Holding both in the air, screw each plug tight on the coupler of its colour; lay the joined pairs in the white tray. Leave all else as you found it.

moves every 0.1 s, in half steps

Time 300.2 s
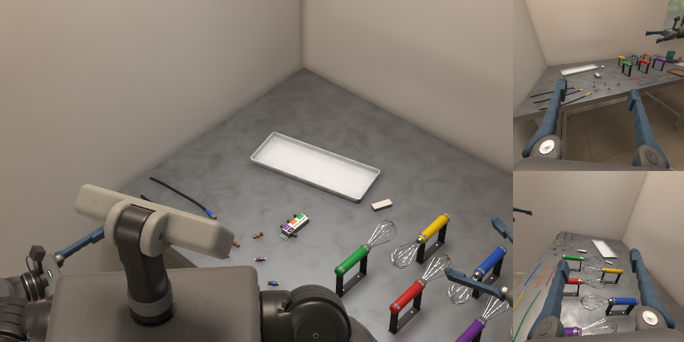C542 R594814541439510579571463560124e580824429 L416834558588507548545520413124e324831451

L500500500500500500460
L506502505498502504460
L518506513497506507460
L539510525493512514500
L560516537492518523460
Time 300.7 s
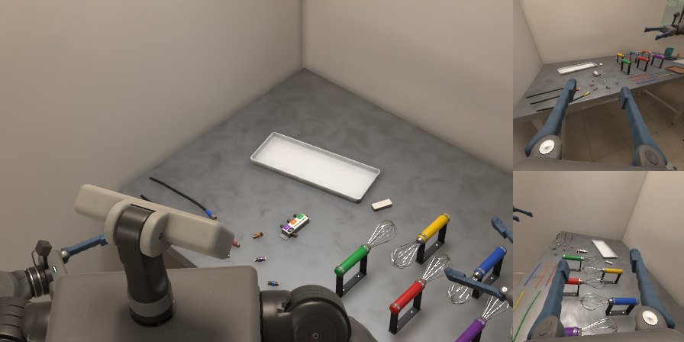C542 R594814541439510579571463560124e580824429 L419835561589512544541520411084e323830456

L578522550487524532460e499482648
L591530560486530540460e522486676
L603538568483534545462e550490696
L609544573482538549500e575484707
L615548576481538551500
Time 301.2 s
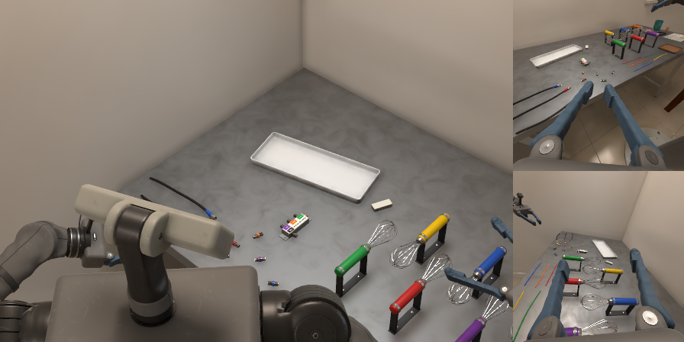C542 R594814541439510579571463560124e580824429 L438842573590538522516518403022e328828488

L615552576481540551500
L613558575482540549500
L609566573481538546500
L599574566483536541500
L585582555486530535500
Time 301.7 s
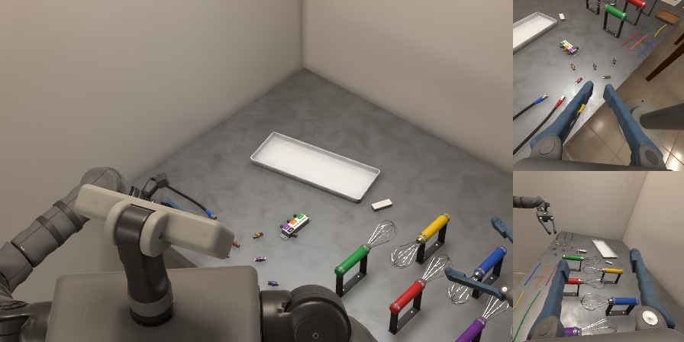C542 R594814541439510579571463560124e580824429 L459854587577563493486505401022e354821525

L563580540490522526500
L539570525496514518500
L520552514499506511500
L508532506
hold
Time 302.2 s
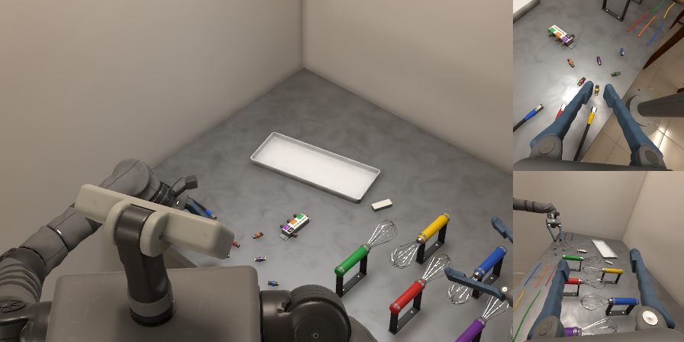C542 R594814541439510579571463560124e580824429 L466865591569571484477500403022e371818534

hold
hold
hold
hold
L507510499500502500500
L512520497
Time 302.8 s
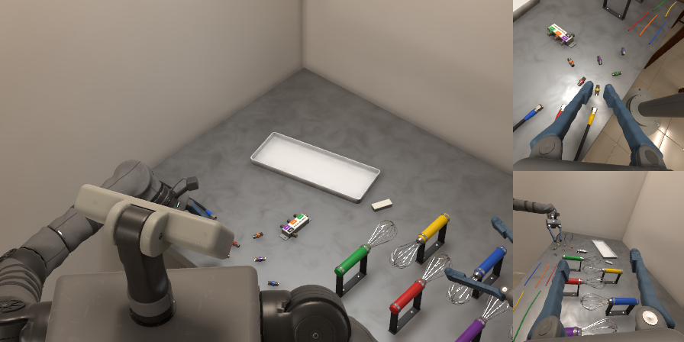C542 R594814541439510579571463560124e580824429 L466866591569571484477500403022e372818534

L517530497
L513532495
L508528497500502500500
L505520498
L503512499
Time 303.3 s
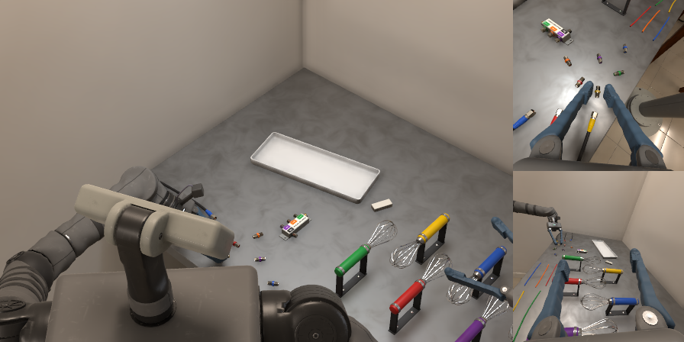C542 R594814541439510579571463560124e580824429 L469871591569571483476500403022e375820534

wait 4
L500504500
L500506500
hold
hold
R500500500500500500460 L500506500500500500490
R500500500500500500460 L500506500500500500490
R500500500500500500460 L500506500500500500490
hold
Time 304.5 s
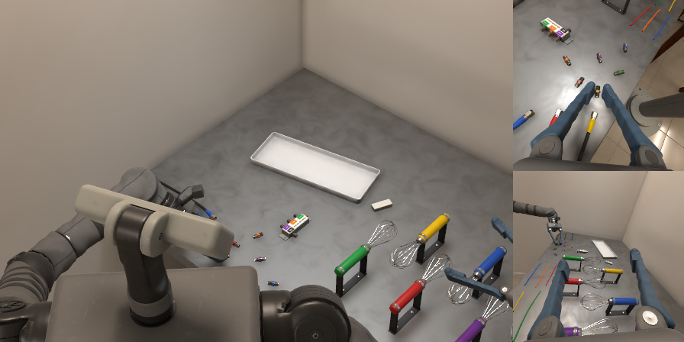C542 R594814541439510579571463560119e580824429 L468872591569571483476500403013e375820534

L500506500500500500485
R500500500500500500460
R500500500500500500460
R500500500500500500460
R499500502500500500472
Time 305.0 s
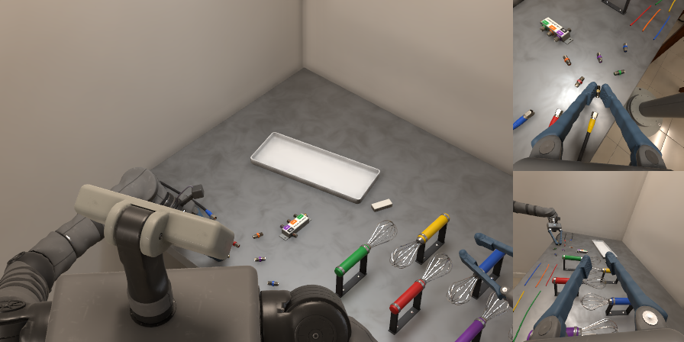C542 R594814541439510579571463560024e580824429 L468872591569571483476500403007e375820534

hold
R499502502502500501500 L500502500
R492506507507500503500 L500490500
R480512515516500508500 L499472497499500502500
R454520527524498509500 L494446489499502502500
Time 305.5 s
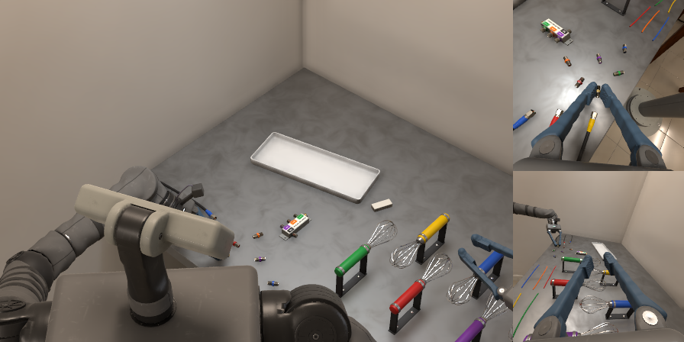C542 R593815542439505579572462558022e578826429 L468870591569571483476500403007e375820534

R429530539526496510500 L487424476502506501500
R404538550522494506500 L478412461508510497500
R385542557515494501500 L470408451518514491500e422496477
R372542557504492495500 L463412438532516484500
R365542556495492491500 L459418432543518478500
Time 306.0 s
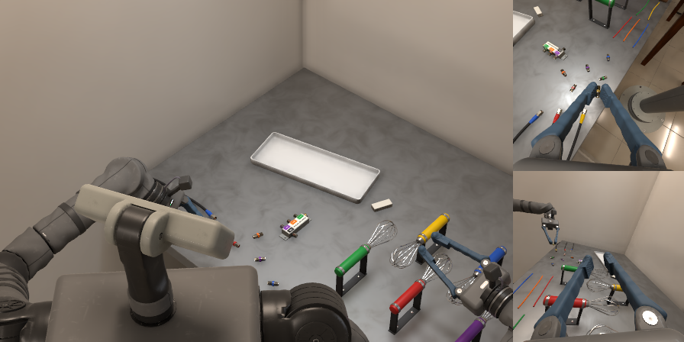C542 R573822552436495577570457556022e569838434 L464854582570570487470512405007e363818532

R364542555485492484500 L458424430551518475500
R362542555480490482500 L459430428558520474500
R363542553475490477500 L461440427563518474500
R362542550473490477500e524490524 L464446430565516475500
R362542550471492473500e537484535 L470456433565510475500
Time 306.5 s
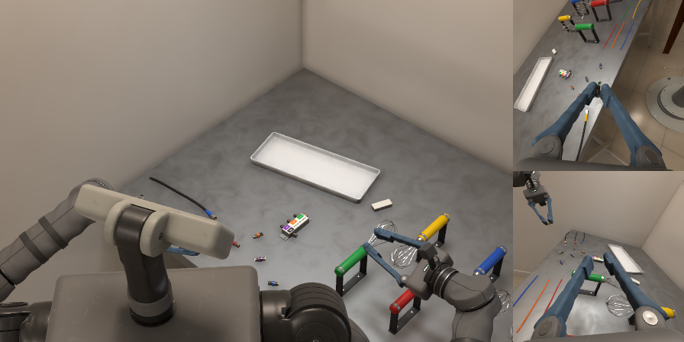C542 R546831562432514572561457567022e568839436 L456841569580560505465553422007e344824515

R362542550469492472500e549476552 L476464438562506476500
R362542550466492469500e563468574 L483476446557502478500
R363540548464490468500e569460598 L493484455549498481500
R363540548463490465500e567458626 L499492469534496483500
R363540546462490464500e557458652 L504498478524496487500
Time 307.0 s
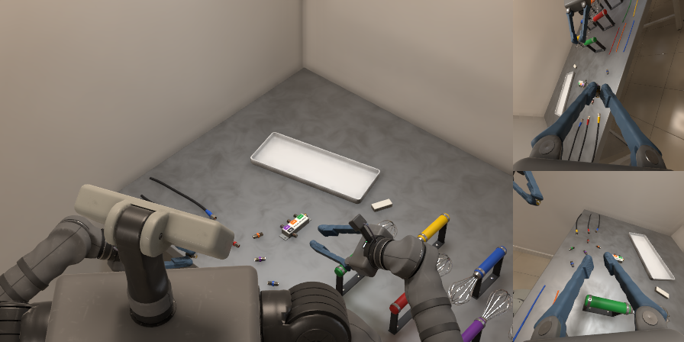C542 R519839572433543560547463580022e579834451 L454837559587544522473579445007e336833495

R366542545462492462500e536462678 L503500488512496493500
R371544545461492462500e510468697 L503502495
R373542544461494460500e479474709
R377542546460494459500e448478714
R375542545458494458500e420474719
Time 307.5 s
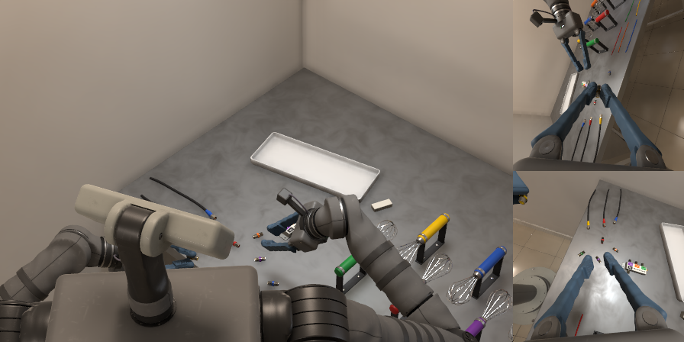C542 R493847580444572542535474590022e579829488 L454837558587542525476582448007e336835491

R372542546459494456500
R369540545457494455500e382438714
R369542545458494454500e372408707
R371544545457496451500e356384695
R375548545458500449500e335370677
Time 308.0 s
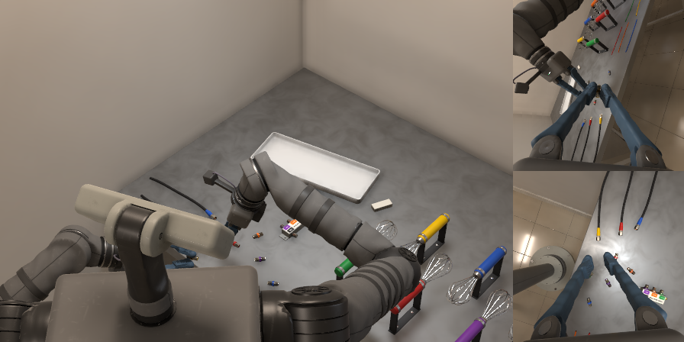C542 R467856589468594515526493596022e557818528 L454838558587542525476582448007e336835491

R388550545462508449500e319374645
R407552543467518452500e312394609
R437546535479526459500e347424567
R466540526491528467500e392450538
R489526515499522479500e441472517
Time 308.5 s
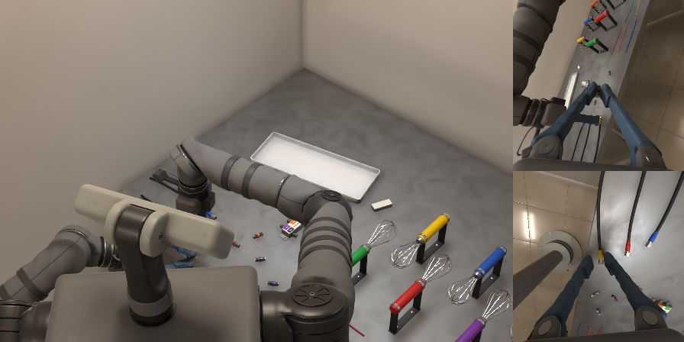C542 R452866596497600499537502593022e525799549 L454837558587542525476582448007e336835491

R497516507
R498506504502506496500
hold
hold
hold
R500514500500502500500
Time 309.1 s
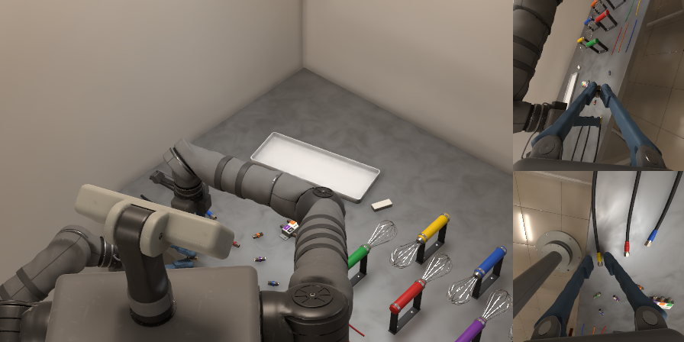C542 R452867596500600500541500591022e521797550 L454837558588541525476582448007e336835491

R501526503500504500500
R501538503
R501538503
R499532502
R500524500
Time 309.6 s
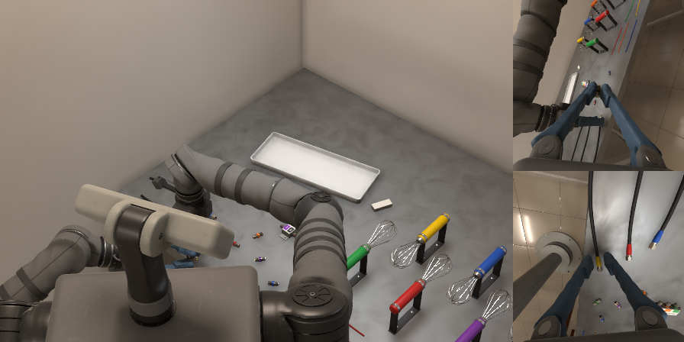C542 R452873597500600500543500590022e520800549 L454837558587542525476582448007e336835491

hold
hold
R500506500
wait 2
R500506500500500500490
R500506500500500500490
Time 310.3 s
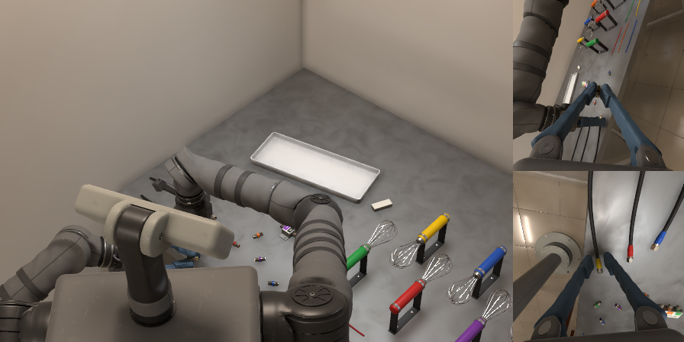C542 R452874597500600500543500590022e520801549 L454837558588541525476582448007e336835491

R500506500500500500490
R500504500500500500484
hold
hold
R500494500
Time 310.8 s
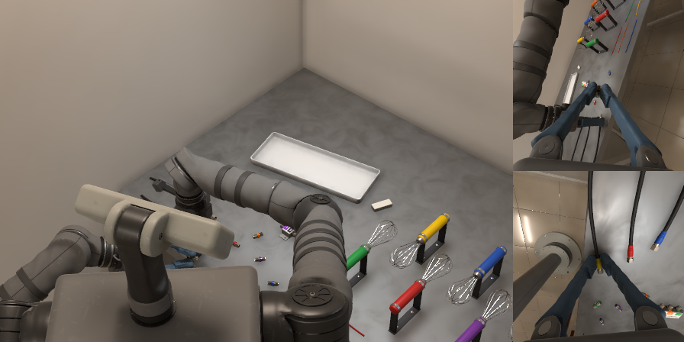C542 R452874597500600500543500590009e520801549 L454837558588541525476582448007e336835491

R502476501
R506446505
R515410509500502500500
R527384517502512505500 L502494505507500499500
R541368526506532511500e559446506 L505486518518502500500e512512499
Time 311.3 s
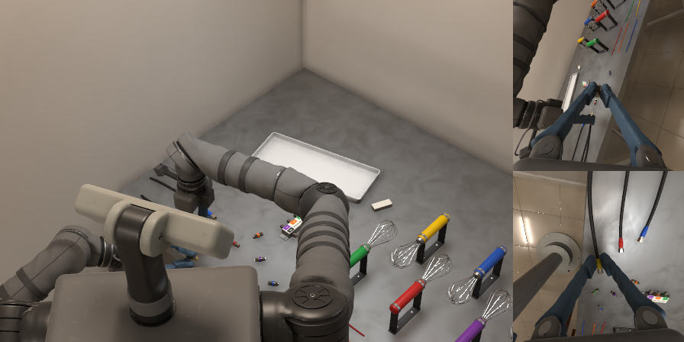C542 R454861598499600501545499589009e523795551 L454837559588541525476583449007e336835491

R550364535510558522500e582466494 L510468540538502498500
R558370541512586532500e597490481 L515446567564504501500
R561380544511608543500e603516469 L522428590587502503500
R562394542508620550500e603530460 L525414607605498507500
R560406541503624559500e599538454 L529408617614492511500
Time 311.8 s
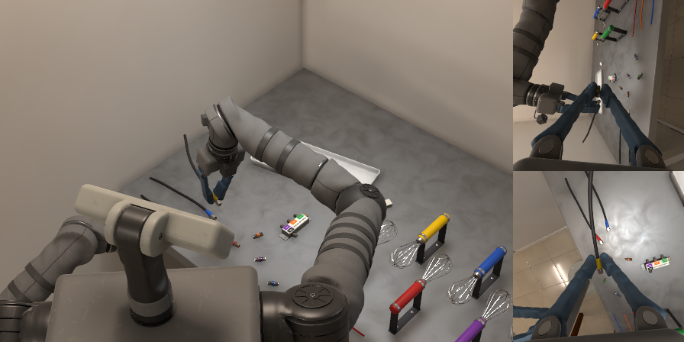C542 R465837606479597515587512547009e541793548 L458826573588527540473596494007e343840493

R556416542496622565500 L532406621618488518500
R553422538491620571500 L534408622614482520500
R549428536484616576500 L533412619610478525500
R547432535478612580500 L533420613601476525500
R546436535472608584500 L537428606594472526500
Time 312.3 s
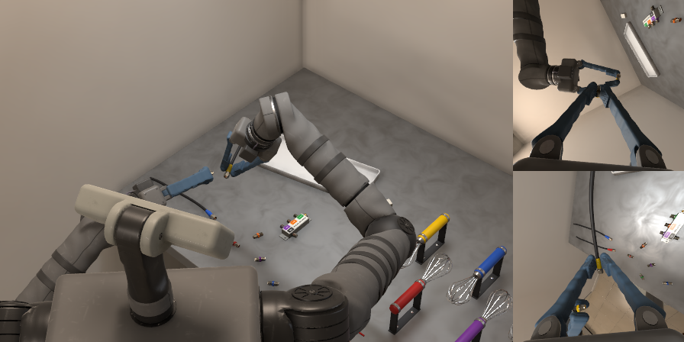C542 R474822613454582534579555473009e554804538 L464809596580502560457572554007e358843502

R544438534466602588500e501596445 L538440597581472525500
R541438530461596592500 L541452588570472524500
R534442527459584591500 L539468571554476521500
R527448522462570582500 L537484553537482515500
R516460514470552563500 L528496535523488508500
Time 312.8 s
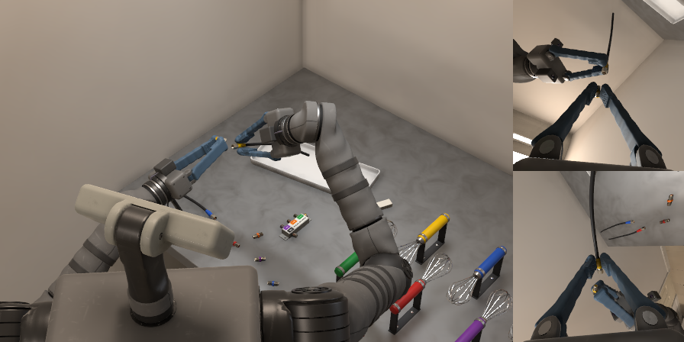C542 R481810618436560548510568428009e552821529 L471801611571487570439539569007e373844509

R506472507480532542500 L519502520
L510504511
L506502505502500501500
hold
R498498499
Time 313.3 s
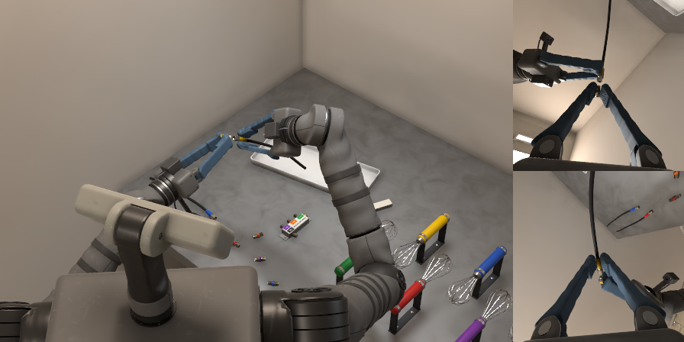C542 R481808619433555551493564423009e549826527 L473801613570485570438536570007e377845510

hold
hold
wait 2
L504504502
L507508503
L509508504
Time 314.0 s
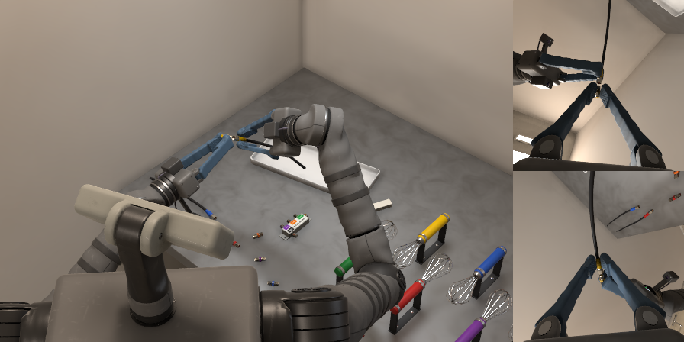C542 R481808619433555551494564423009e549826527 L474802614570485570438536570007e376845511

L508506506
L506506505
hold
L504504502
hold
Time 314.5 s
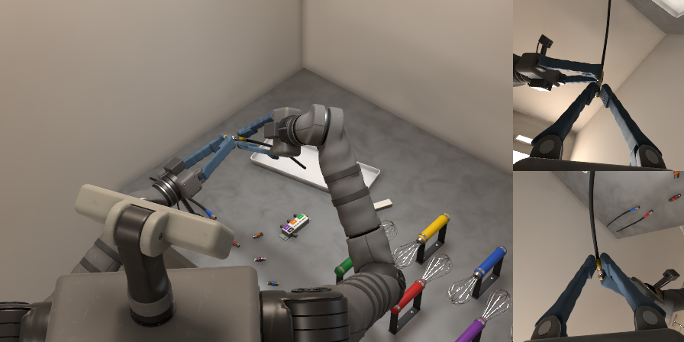C542 R481808619434555551494564423009e549826527 L475803614570485570438536570007e377844511

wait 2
L498500499
L496498498
L495496497
L495494497
hold
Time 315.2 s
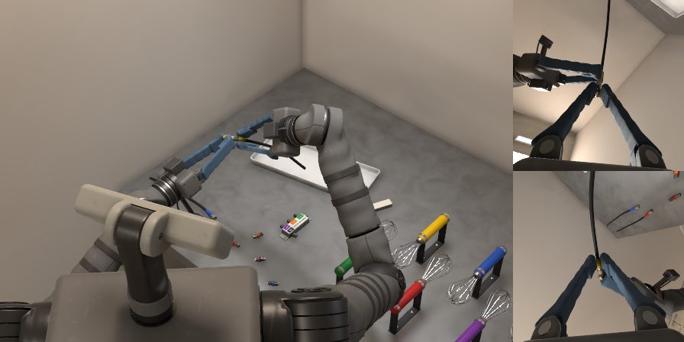C542 R481808619433555551494564423009e549826527 L474803614570485570438536570007e377845511

hold
hold
L502500501
L504502502
L505502503
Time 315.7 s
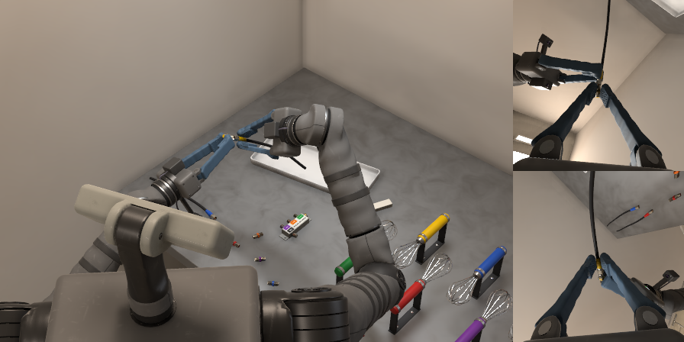C542 R481808619433555551494564423009e549826527 L474802614570485570438536570007e377844511

L505502503
L505502503
hold
hold
hold
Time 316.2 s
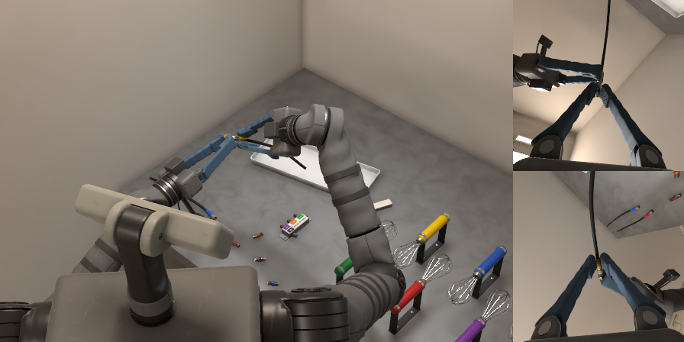C542 R481808619433555551494564423009e549826527 L475803614570485570438536570007e378844511

hold
L501502503
hold
L503502504
L504502502
hold
L504502502
hold
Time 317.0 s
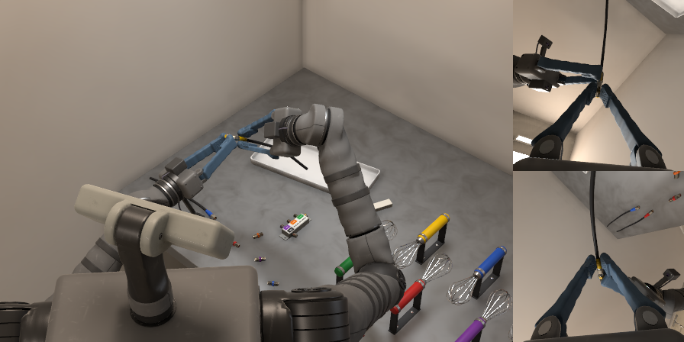C542 R481808619434555551493564423009e549826527 L475803615570485570438536570007e378844511

hold
L504502502500500500512
hold
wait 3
L500500500
L498500499496502503500
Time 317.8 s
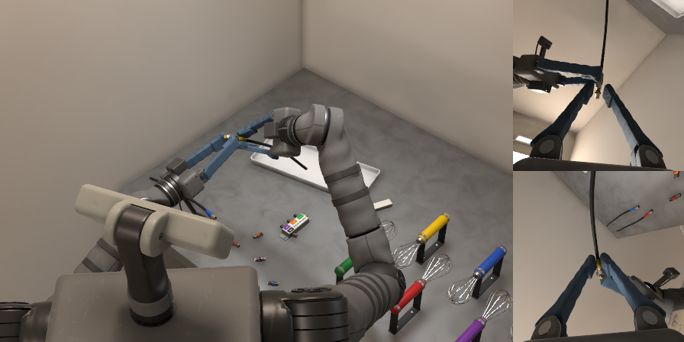C542 R481808619433555551494564423009e549826527 L476803615570485570438535570020e378844511

L496498498491504509500
L496496498485508517500
L495496497477512525500
L495496497473514529500
L493496497470516532500
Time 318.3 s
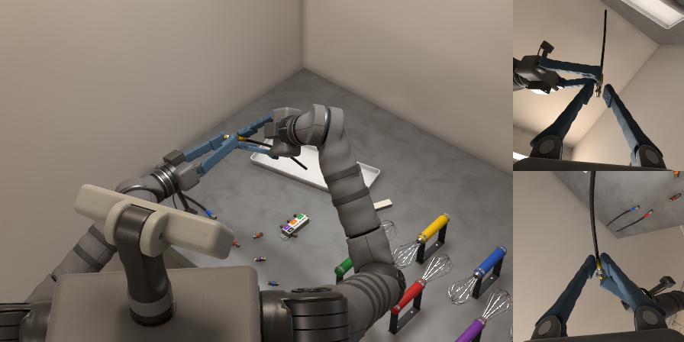C542 R481808619433555551494564423009e549826527 L475803614574499567437536569020e373838517

L495496497469516534500e453408573
L495496497468518536500e461400574
L496498498468518536500
L498496499470518537500
L499498502470516535500
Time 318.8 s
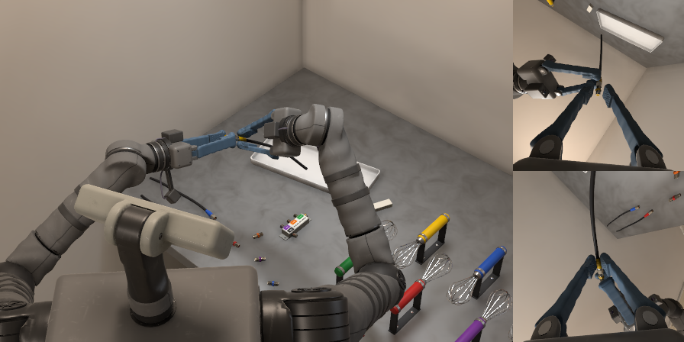C542 R481808619433555551494564423009e549826527 L474802614578529556437536569020e365820531

L499498502470516535500
L501498503472514531500
L502498501477514527500
L502498501463498509500
L500498500435470483500
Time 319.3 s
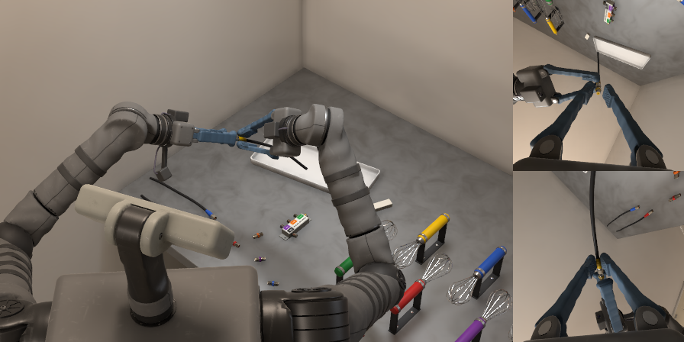C542 R481808619433555551494564423009e549826527 L475802615574552542436537567020e367804540

L500500500409442459500
L501500498392422447500
L501500498387414440500
L500500500383412439500
L500500500381412438500
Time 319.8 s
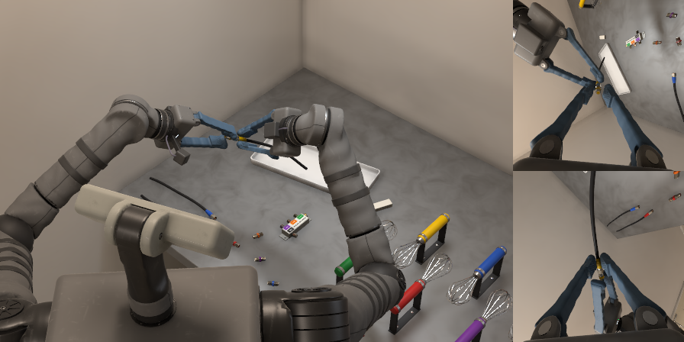C542 R481808619433555551494564423009e549826527 L475802614573555540442581495020e367801541

L500500500381412438500
L500500500381412438500
L500500500381412438500
L500500500401424447500
L500500500435450465500
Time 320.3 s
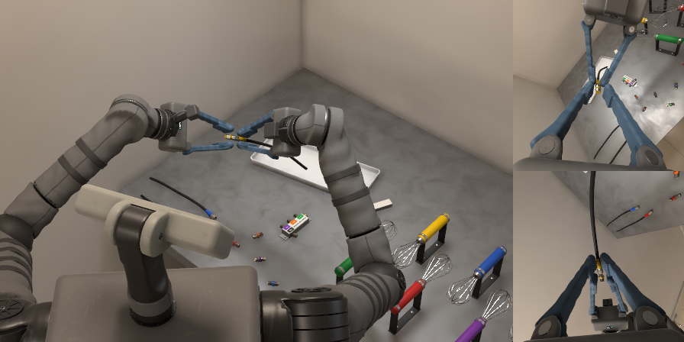C542 R481808619433555551494564423009e549826527 L475802615574555539501557418020e367801542

hold
hold
hold
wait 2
L500498500500500500480
hold
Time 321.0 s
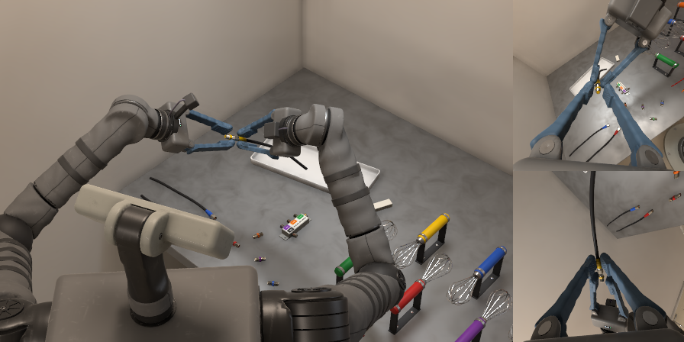C542 R481808619433555551494564423009e549826527 L475802614574555539514544411020e367801542

hold
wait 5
R500502500500500500510
R500502500500500500508
hold
R500500500
